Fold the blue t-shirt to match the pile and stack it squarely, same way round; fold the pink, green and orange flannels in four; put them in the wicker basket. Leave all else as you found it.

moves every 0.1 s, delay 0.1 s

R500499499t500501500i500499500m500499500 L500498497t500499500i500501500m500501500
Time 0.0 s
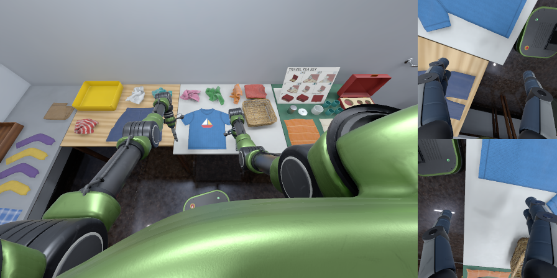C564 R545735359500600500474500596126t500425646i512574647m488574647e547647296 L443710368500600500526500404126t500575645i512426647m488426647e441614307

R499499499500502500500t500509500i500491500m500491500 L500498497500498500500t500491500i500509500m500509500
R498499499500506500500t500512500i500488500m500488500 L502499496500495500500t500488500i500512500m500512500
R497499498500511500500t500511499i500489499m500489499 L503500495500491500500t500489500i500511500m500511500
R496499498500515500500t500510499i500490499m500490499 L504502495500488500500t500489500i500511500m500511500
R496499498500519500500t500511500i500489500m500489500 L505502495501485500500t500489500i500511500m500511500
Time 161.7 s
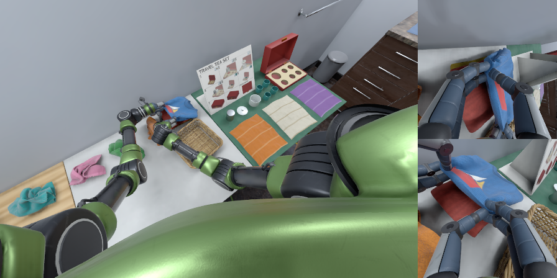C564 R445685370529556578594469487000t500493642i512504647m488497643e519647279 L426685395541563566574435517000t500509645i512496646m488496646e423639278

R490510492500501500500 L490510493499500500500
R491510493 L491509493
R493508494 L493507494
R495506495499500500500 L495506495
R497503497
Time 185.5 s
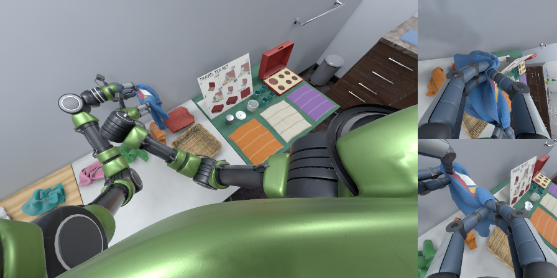C564 R430628352526553581595472487000t500494646i512506647m488504647e501639277 L412628376537561570575436516000t500507646i512495647m488495647e420643267

R502498496 B473498511
B464497515
B456497519
B448496522
B442495525
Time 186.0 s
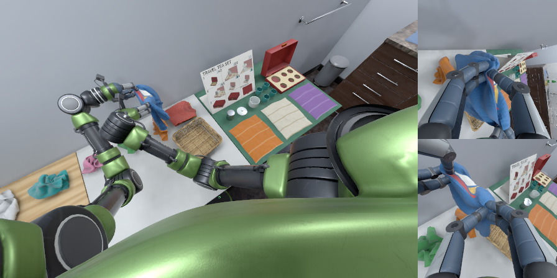C564 R430628351527553581595472487000t500494646i512506647m488504647e501639274 L412628376537561570575436516000t500507646i512495647m488495647e420643264

B438495527
B434495529
L502499499 B431494530
B429493531
B429494531
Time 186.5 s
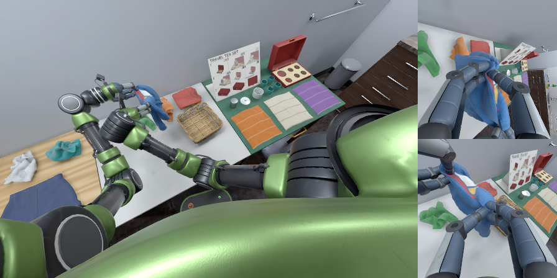C564 R430628351527553581595472487000t500494646i512506647m488503647e502639274 L412628376537561570575436516000t500507646i512495647m488495647e421643264

B429494531
B431494530
B435494528
B440495526
B445496524
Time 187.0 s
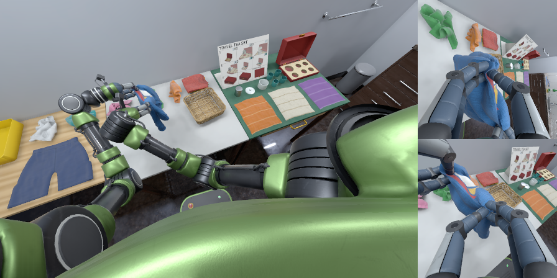C564 R430628352527553581595472487000t500494646i512506647m488503647e501639276 L412628377537561570575436516000t500507646i512495647m488495647e420643266

B451497521
B459497518
B468497515
B476498511
B485499506
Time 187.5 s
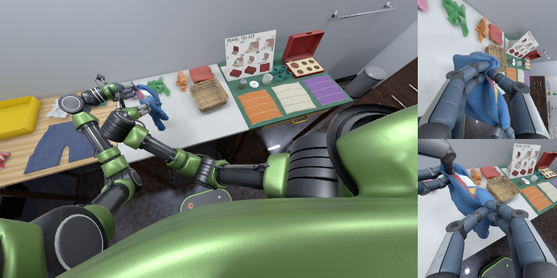C564 R430628353527553581595472487000t500494646i512506647m488503647e501639279 L412628377537561570575436516000t500507646i512495647m488495647e420643269

hold
hold
hold
hold
hold
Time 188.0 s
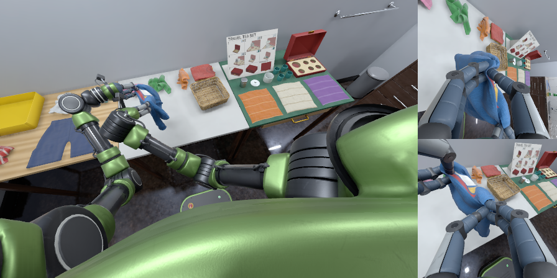C564 R430629352527553580595472487000t500494646i512506647m488503647e501639278 L412629377537561570575436516000t500507646i512495647m488495647e420643268

hold
hold
hold
hold
hold
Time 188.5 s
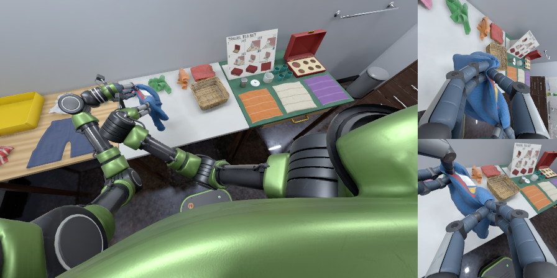C564 R430628352527553581595472487000t500494646i512506647m488503647e501639278 L412628376537561570575436516000t500507646i512495647m488495647e420643269

hold
hold
hold
hold
hold
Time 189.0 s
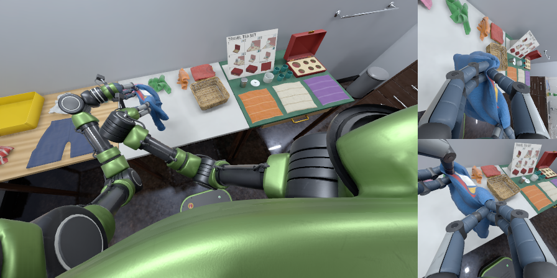C564 R430628352527553581595472487000t500494646i512506647m488503647e501639278 L412628376537561570575436516000t500507646i512495647m488495647e420643269

R505500497499498500500 L502500495499498501500
R508501494498495501500 L503501489498495501500
R513503490496491501500 L505503482497492502500
R517504486494488501500 L507504476496490503500
R521506484493487501500 L509506472495488504500
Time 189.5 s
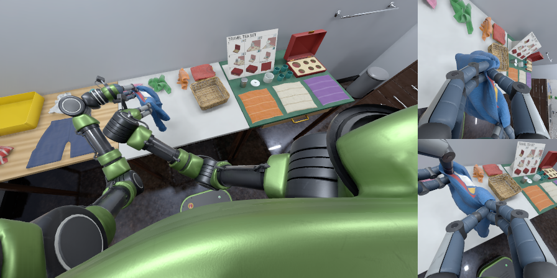C564 R432629350521555580596472494000t500494646i512506647m488503647e506642277 L413629373532563570575437522000t500507646i512495647m488495647e423646264

R522508483492486502500 L510508469494486504500
R523510483492485502500 L511509467494485504500
R523511483491484502500 L511510466494485504500
R523511483491484501500 L511511466494486504500
R523511483491484501500 L512512466493486504500
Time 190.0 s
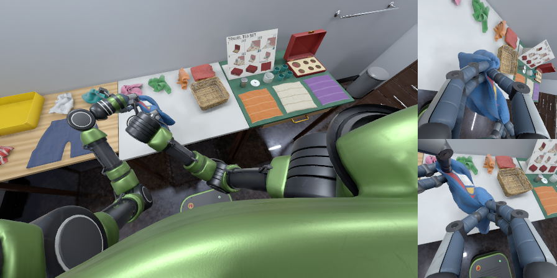C564 R440633343502565576595475518000t500494646i512506647m488503647e517648275 L415633360514571569572444542000t500506645i512495647m488495647e432652250

R522512483492484500500 L512513466493486503500
R522513483492485500500 L513513465493486503500
R522515483492485499500 L514514465493486502500
R522516483492485498500 L515515465493487502500
R522517483492485497500 L516517465493487501500
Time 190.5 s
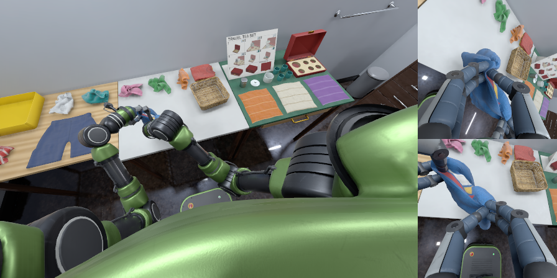C564 R448639336486573566588479542000t500495646i512506647m488503647e528652273 L420639346497578563563453561000t500506645i512495647m488495647e441655235

R522519483492485496500 L517519465493487501500
R521520483492485496500 L518520465492487501500
R521521484492486497500 L519521465492488501500
R520521485493486497500 L520520467493488501500
R519520486493487497500 L519520469494489501500
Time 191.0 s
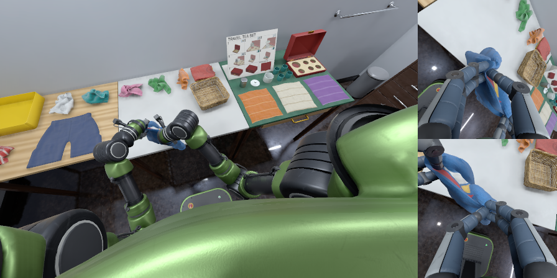C564 R457648329476581553576481562000t500495646i512506647m488504647e537654269 L426648331485584553551461577000t500506645i512495647m488495647e447654217

R515517488494489498500 L516517474495491501500
R512513491495492498500 L513514479496493500500
R507508494497495499500 L508508487
L504503493499498500500
hold
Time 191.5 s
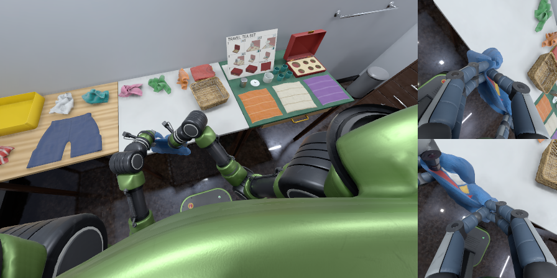C564 R462654325472585544566484573000t500495646i512506647m488504647e541654267 L431654322479587545542466584000t500506645i512495647m488495647e447652206

L501500499
L501500499
hold
hold
hold
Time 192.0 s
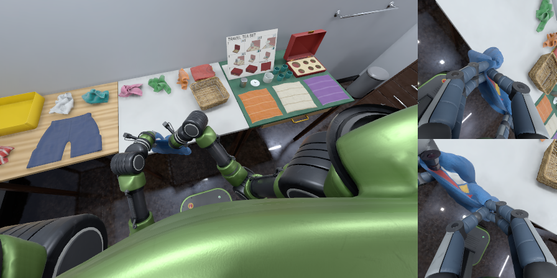C564 R462654325472585544566484573000t500495646i512506647m488504647e541654267 L432654322479587545542466584000t500506645i512495647m488495647e447652206

L500500498
hold
hold
hold
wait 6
R502503498500499499500 L501502496499498498500
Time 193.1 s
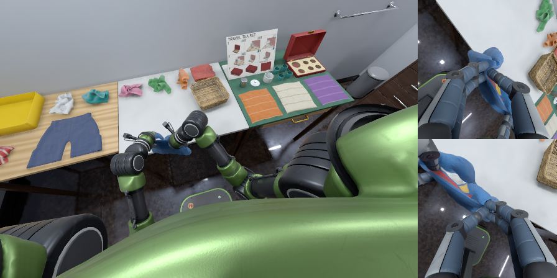C564 R462654325472585544566484573000t500495646i512506647m488504647e541654267 L431655322479587545542466584000t500506645i512495647m488495647e447652206

R503507496498497499500 L502506493498497496500
R504512494497496498500 L503512490497494493500
R504516493495495497500 L503516487497493490500
R504520493495495496500 L503520487497491488500
R504522494494494496500 L502522487496491487500
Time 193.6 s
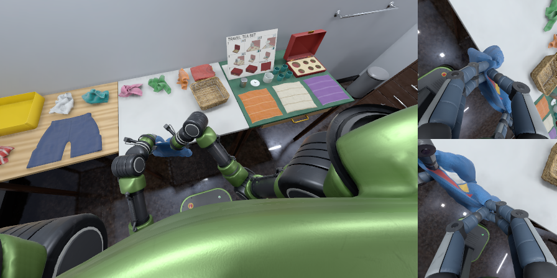C564 R463659323473588538562486577000t500495646i512506647m488504647e542655266 L432660318485590541532466588000t500506645i512495647m488495647e448651202

R504524496493496496500 L501524489495491486500
R503525498492497496500 L501525491495491486500
R502527499492499495500 L500526493495491486500
R502527499492499495500 L500527494494491486500
R502528499492500495500 L500528494494491487500
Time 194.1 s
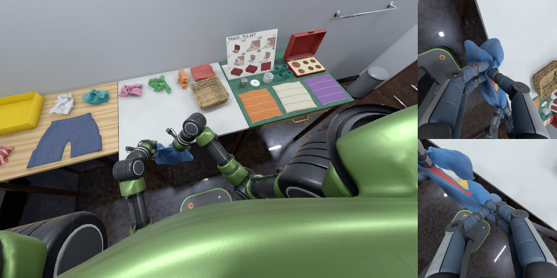C564 R464671322477593527558490581000t500495646i512506647m488504647e542655267 L433671314499595532513468594000t500506645i512495647m488495647e451650200

R502529499492500496500 L500529495494492488500
R501531499493500496500 L500531496494494491500
R501533498494500496500 L500533497494495493500
R500534499494500496500 L501533497494497495500
R501533499495500497500 L501532497495497496500
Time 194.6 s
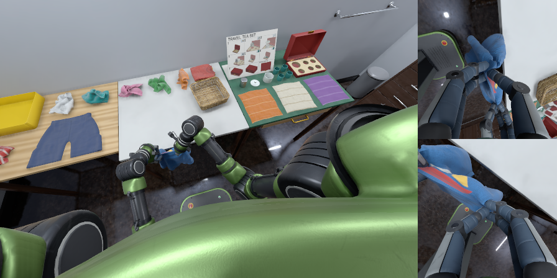C564 R464684321483597517557496582000t500495646i512506647m488503647e542654268 L433684313509597524501476597000t500506645i512495647m488495647e452650201

R501528499495499497500 L501528498496498497500
R501522499 L500522499497498498500
R501513499498500499500 L500513499498499498500
L500506499499500499500
hold
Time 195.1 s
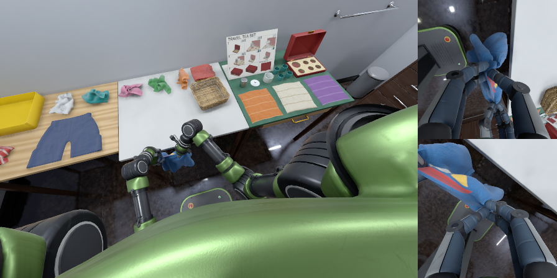C564 R464693321485598512557498582000t500495646i512506647m488503647e542654268 L433693312513597520498480598000t500506645i512495647m488495647e453650202

R501500499
hold
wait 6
B502500500
B509499500
B522497500
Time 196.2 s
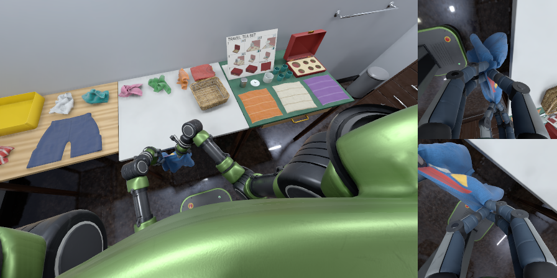C564 R464693321485598512557498582000t500495646i512506647m488503647e541654269 L433693313512597520498480598000t500506645i512495647m488495647e452650203

B536494501
B548493501
B554492501
B555492501
B551492501
